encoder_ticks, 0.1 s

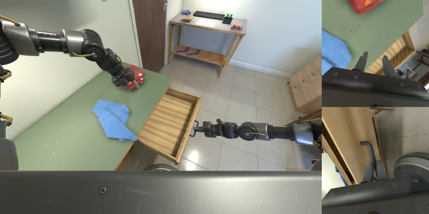R joints 56 59 -113 105 0 -2 -38, 427 -238 693, 32 67 -67, -29 -60 -74, 10. L joints 109 30 -121 98 -45 13 -8, 585 165 928, 13 -33 -94, 16 -92 35, 42. Torso joints 697. Base. Head 0 54. Camera 123 1 1383, 58 0 -81, 0 -100 0
2689,2717,764,3247,2048,2031,1611,10,3285,2388,670,3161,1531,2194,1956,42,697,0,0,2048,2049,2668

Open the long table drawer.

2686,2736,762,3248,2048,2045,1605,0,3285,2387,670,3160,1531,2195,1956,42,697,0,0,2048,2050,2667
